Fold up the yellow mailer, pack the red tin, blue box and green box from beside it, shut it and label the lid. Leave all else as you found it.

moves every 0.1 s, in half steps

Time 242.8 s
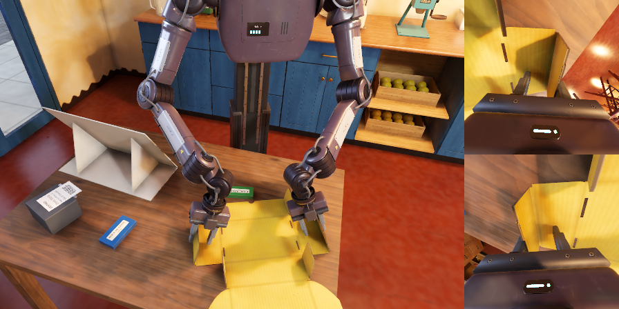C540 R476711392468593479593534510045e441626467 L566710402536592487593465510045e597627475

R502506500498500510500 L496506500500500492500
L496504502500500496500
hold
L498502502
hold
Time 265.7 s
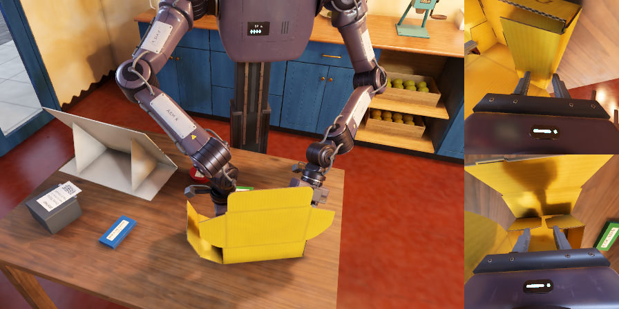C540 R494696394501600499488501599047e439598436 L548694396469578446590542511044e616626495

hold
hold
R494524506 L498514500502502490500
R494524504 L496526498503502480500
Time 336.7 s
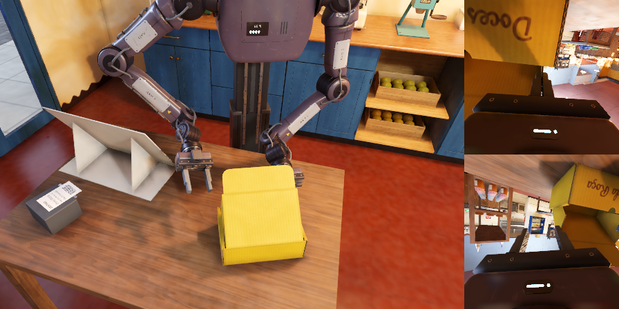C540 R476677414524532408591525533054e409606489 L547686409514508401599503514002e589636504

R498466494513480528500
R500464494513478528500
R500464494515478527500
R498464494515480527500
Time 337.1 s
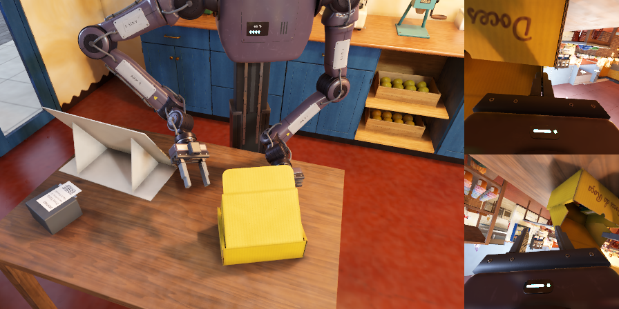C540 R475670412530548417577538550054e400590484 L547686409514508401599503514002e589636504

R500466492513480526500
R504466492513480526500
R508468492515480527500
R512470492515478527500
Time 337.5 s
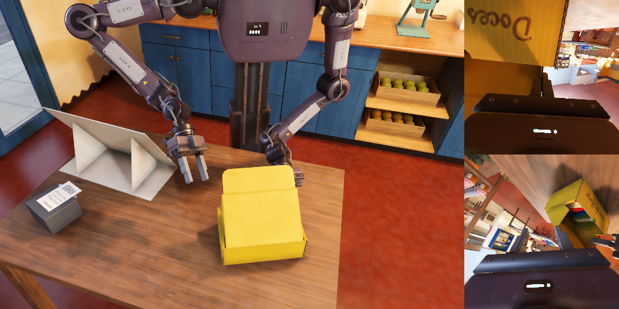C540 R476663410531562428560546566054e396576481 L547686409514508401599503514002e589636504

R518472491515478527500
R526474491515478527500
R536478489515480527500
R544482488515480527500
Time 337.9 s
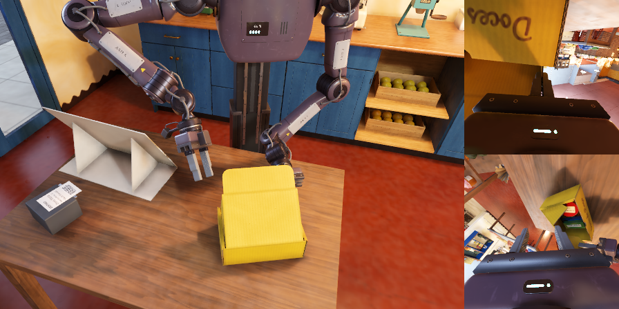C540 R482657407527576440539548579054e396573479 L547686409514508401599503514002e590636504

R548484488515478527500
R548484486515478527500
R550484486515480527500
R556486488515480529500e586570391
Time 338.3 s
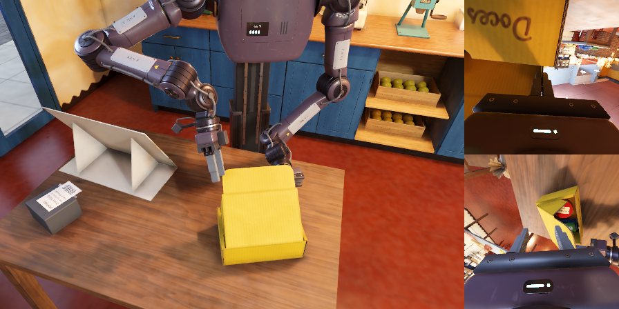C540 R493654403520586453517545588054e406590465 L547686409514508401599503514002e590636504

R560492494515480527500e598546386
R564500504513482524500e596520396
R566508512511486520500e590488403
R573510513511486520500e596446394
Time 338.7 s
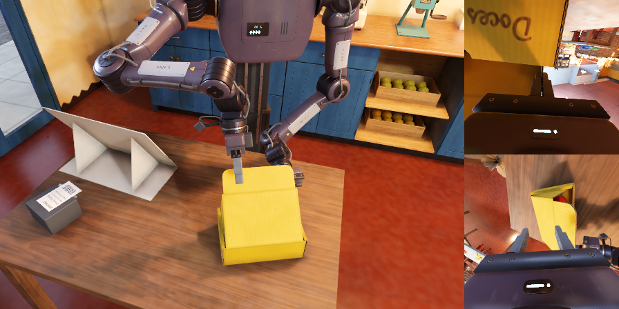C540 R507654403511592463498538593054e425594442 L547686409513508401599503514002e590636504

R581512515511484522500e612420394
R563522522507488518500e595434426
R527538535e549464468
R502546540e514482489
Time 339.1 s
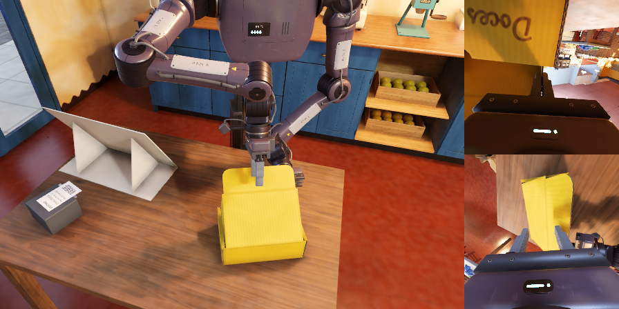C540 R518661408503594467489533594054e443581426 L547686409513508401599503513002e589636504

R493544530e506488496
R495544516502500500500e504498498
R496546504
R498546496
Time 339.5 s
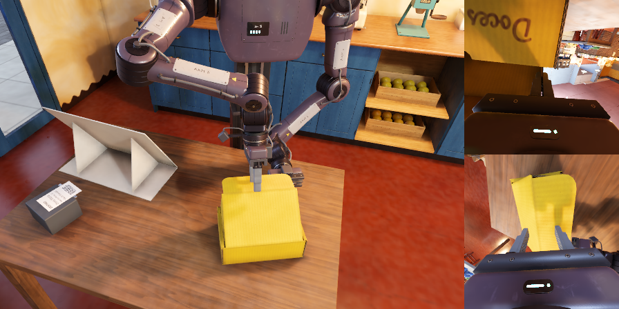C540 R517670410504594468489533594054e444580425 L547686409513507401599503513002e589636504

R499540486
R499530486
R500518490
R498504498
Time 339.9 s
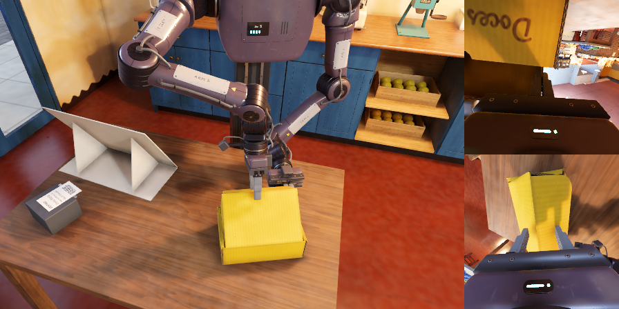C540 R517674408504595468489532594054e445583426 L547686409513507401599503513002e589636504

R496490508
R497480514
R498474512e500482494
R498478508e502476492
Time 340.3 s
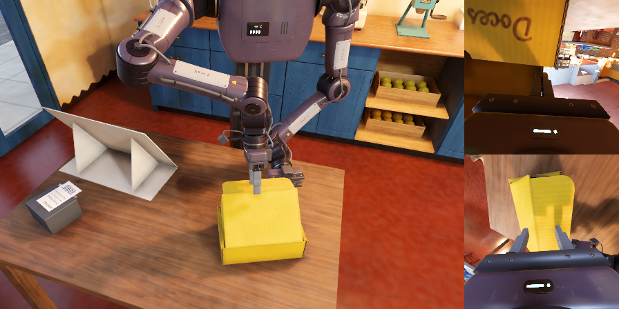C540 R517670410504595468489533594054e445581425 L547686409513508401599503513002e590636504

hold
R500496504
hold
hold
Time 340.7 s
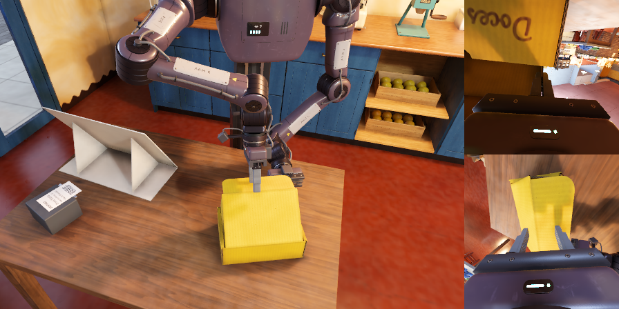C540 R517669411504594467489533594054e445579425 L547686409513508401599503513002e590636504

hold
L500500500500500500540
L500500500500500500540e498502506
L500500500500500502540e496502512
L500500502502500502540e496500512
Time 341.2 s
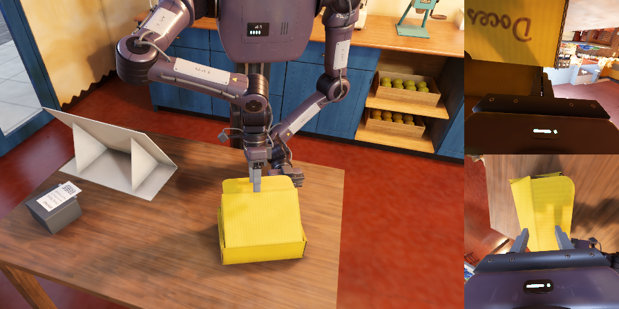C540 R517669411504595468489533594054e445579425 L547686409513508401599503513002e589636505

L500500504502500500540e496500510
L500498506500500500540e496500510
L498498506500500500540e496500510
L498498512500500500538e497500516
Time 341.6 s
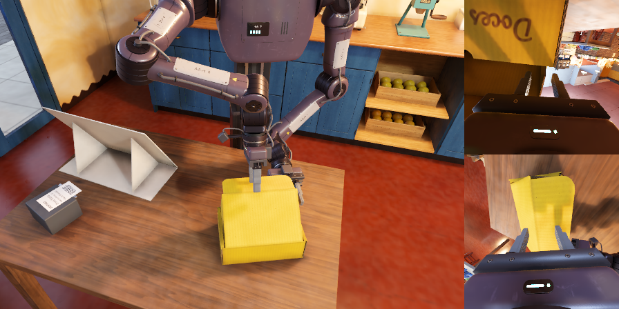C540 R517669411504595468489533594054e445579425 L547686409513509401599503513042e589636508

L497496538e499500538
L500494564502502498500e510494562
L528488563510510492500e558484564
L560484548515516483500
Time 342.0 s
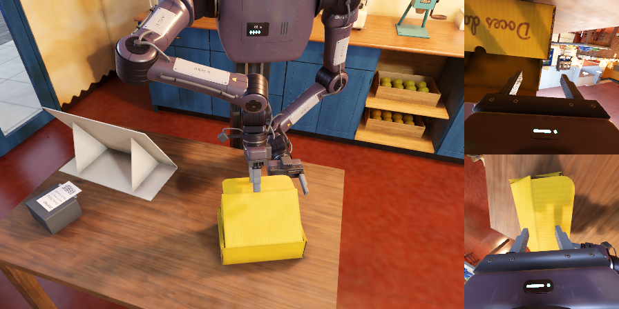C540 R517669411504595468489533594054e445579425 L549685420510512401599500510080e594635519

L571488525519520479500
L564490506521522477500
L546492486521522477500
L529494471521522477500
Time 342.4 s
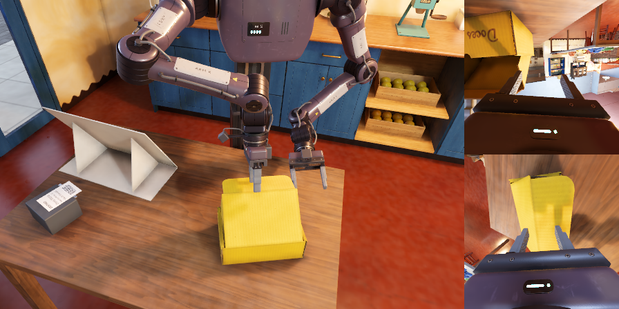C540 R517669411503595468489532594054e445579425 L562683421498526404598483493080e618626520

L518496459521522477500
L512498454521522477500
L512498452521522479500
L512498452521522479500
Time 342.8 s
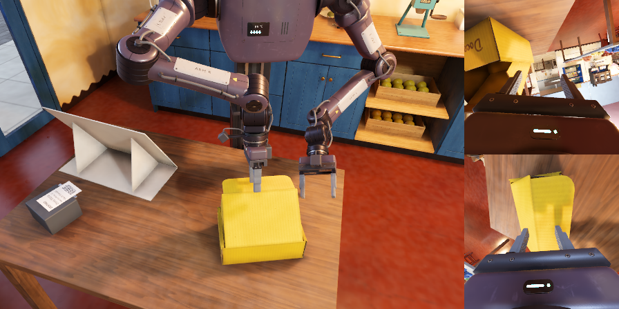C540 R517669411504595468489533594054e445579425 L566682411488542410591469473080e629619513

L512498452521522477500
L512498452521520477500
L512498454523520477500
L510498454523522477500e516478445
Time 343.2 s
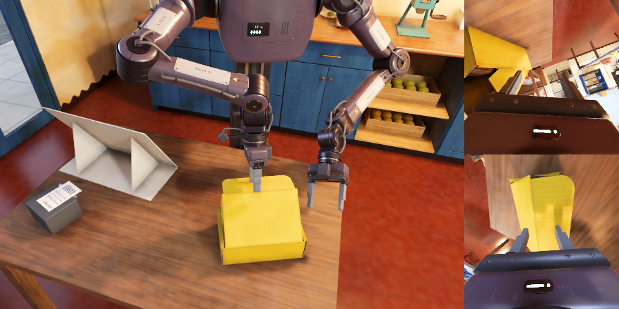C540 R517669411504595468489533594054e445579425 L568682400483559421579460454080e634614504

L508498454523522477500
L502500454521522479500
L494502456521522479500
L488504456523522477500
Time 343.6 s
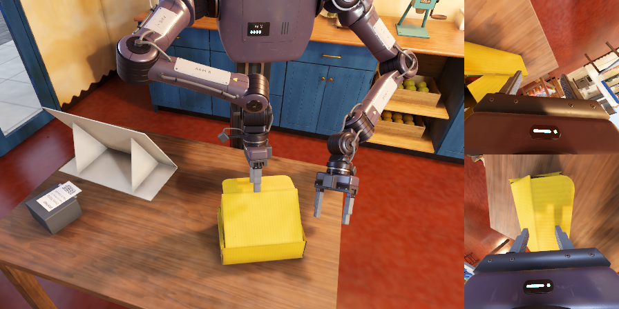C540 R517669411504595468489532594054e445579425 L569682389483573434563457435080e634612491

L480504457523522477500
L472504457523522477500
L466506459523522477500
L464508457523522477500
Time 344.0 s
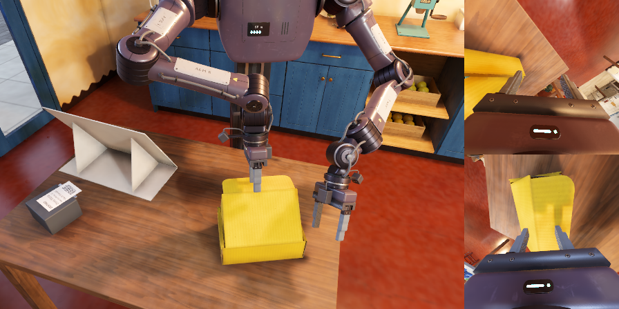C540 R517669411504595468489532594054e445579425 L564684379487586450543460419080e623614474

L464506457521522477500
L464506457521522477500
L464506457523522477500
L458506460521520477500
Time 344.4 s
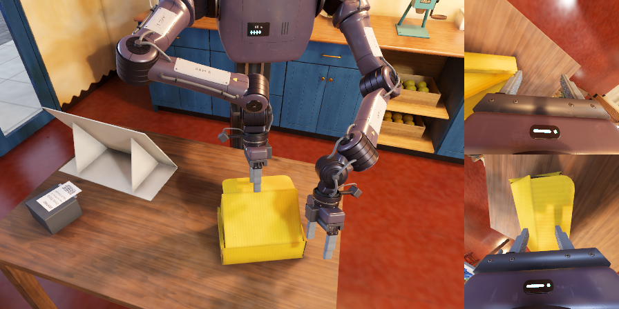C540 R517669411504595468489533594054e445579425 L556686369496594467522468408080e604610455

L439510470517516481500
L421518481512510488500
L410522493506506494500
L412522503
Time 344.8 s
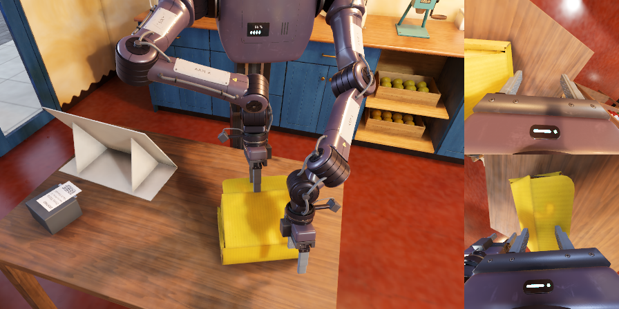C540 R517669411504595468489532594054e445579425 L540690364503597476510476404080e579602444

L438520512
L467514515
L485510515
L490506512
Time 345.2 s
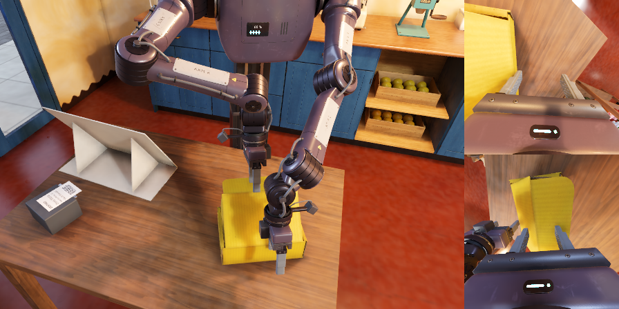C540 R517669411504595468489533594054e445579425 L529693366503597476510476404080e569601445

R502500502
hold
hold
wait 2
L502496506
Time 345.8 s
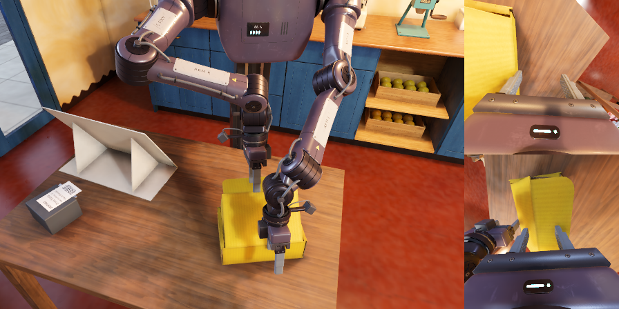C540 R517669411504595468489532594054e445579425 L529694366503597476510476404079e569602445

hold
hold
R502514504
R502530506500504500500 L500496504
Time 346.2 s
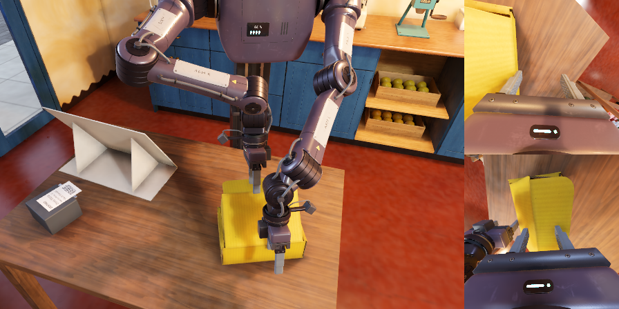C540 R517672411504595468489532594054e445580425 L529694366503597476510475404079e569602445

R504534502 L500496504500502500500
R504526496496500500500
R506522492492500498500
R506520490492500498500
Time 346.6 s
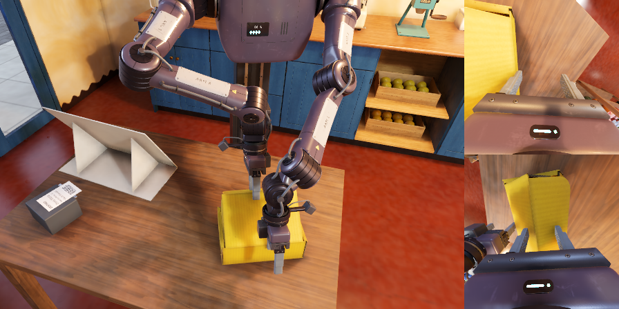C540 R517677410503594466490535593054e446583426 L529694366503597475509475404079e569602445

R503518486494500498500
R503518482
R505518480502500500500
R505516480506500502500
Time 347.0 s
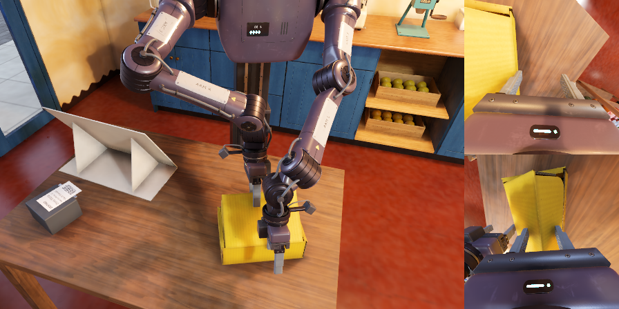C540 R517682407504594467490533594054e446585426 L529694366503597475510475404079e569602445

R503516486500500500500
R502518494492500498500
R502520502484502499500
R500522504478502499500
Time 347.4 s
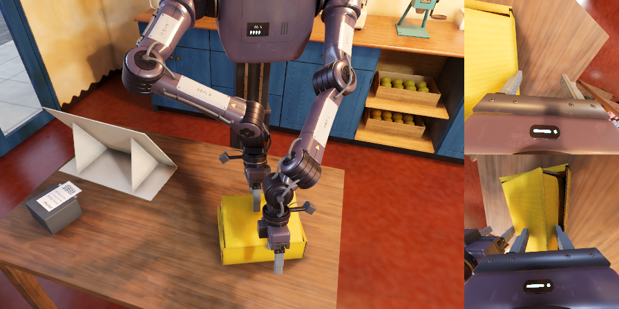C540 R517686406504592461491539591054e447587426 L529694366503597475510475404079e569602445

R500520506478500497500
R500516504480500497500
R500510504486500499500
hold
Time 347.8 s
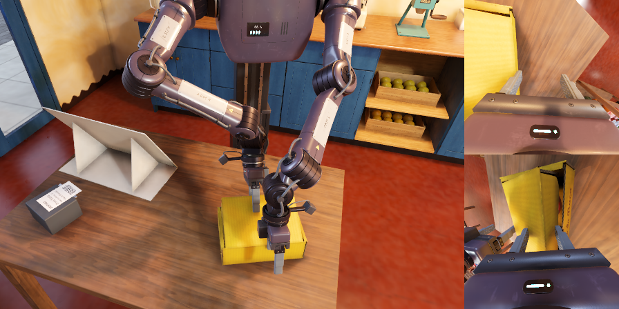C540 R517689407505587450491550586054e447589427 L529694366503597475510475404079e569602445

hold
hold
R502500510516500501506e506498498
R505500518532500505500e510498496
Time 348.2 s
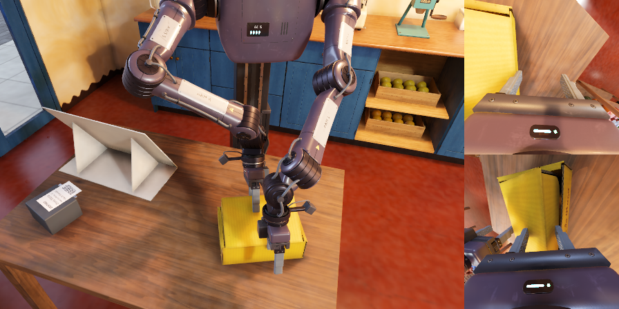C540 R517689408505590457491543590055e447589427 L529694366503597475510475404079e569602445

R505502520538500505500
R503504516538500505500
R503508514538500505500
R502510512540500504500
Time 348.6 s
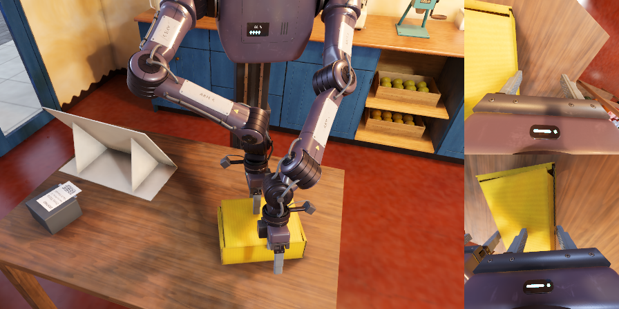C540 R518690410502599484490517598060e449589426 L528694366503597476510476404080e569602445

R500514510540500504500
R500518508536500505500
R500518506524500503500
R502514504512500502500
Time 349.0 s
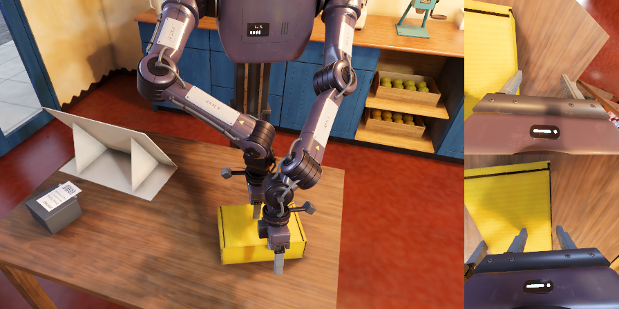C540 R518694411499600505490494599060e455590426 L529694366503597476510476404080e569602445

R502512504
R502510504
R502508504
hold
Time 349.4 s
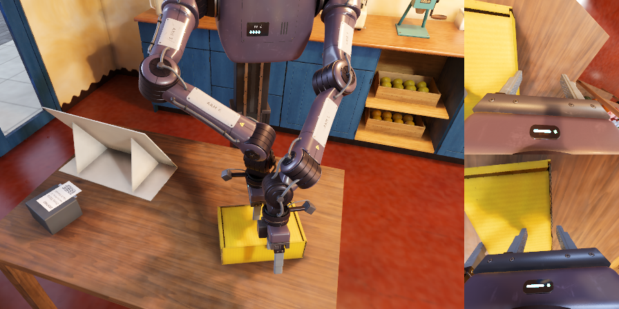C540 R518695411499600506490494599060e456591426 L528694366503597475510475404080e569602445

hold
R498478508 L514472497498500500460
R493454518502498498500 L528448493496500502460
R485452539498496496500e458476500 L540448498488502502460e582510503
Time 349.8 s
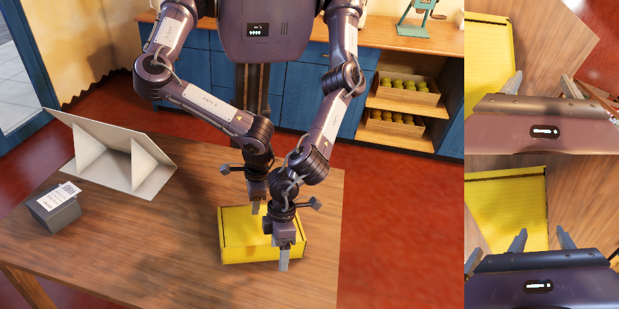C540 R516689413500600506489494599060e453589426 L532687364502596473510473404080e575602445

R478464559496494494500 L544460512480504505500e603520516
R473472573494492492500 L549466522476504507500
R467476583492490490500 L553466524470506507464
R461476594492488490500 L557466524468506507500
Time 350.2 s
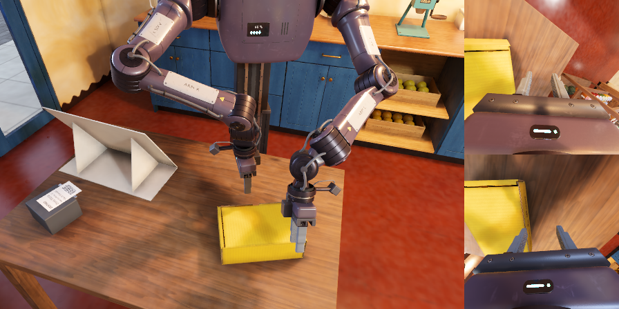C540 R510683430506600500482501598060e439586430 L544680369497589454508455411040e601607451

R462476596492488490500 L557468524466506509500
R463478591492488490500 L559470524466508509500
R469480581494490490500e441490536 L561478526466508507500
R475482567496492492500e453490532 L561482522466506509500
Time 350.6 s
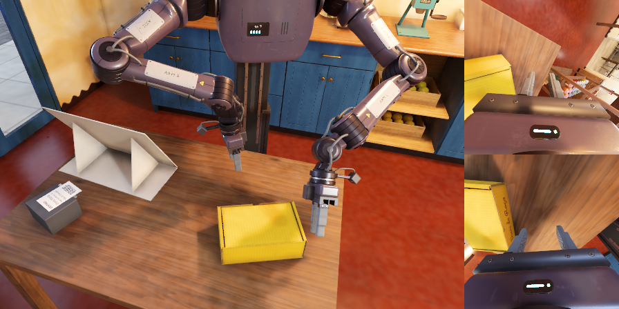C540 R503678449514599495475508596060e424585438 L557674373488574434508435425028e625604464

R482488545496494494500e467492525 L563488522466506509500
R489494526 L565492520466508507500
R494498512 L565496520464508507500
L567498519464506509500
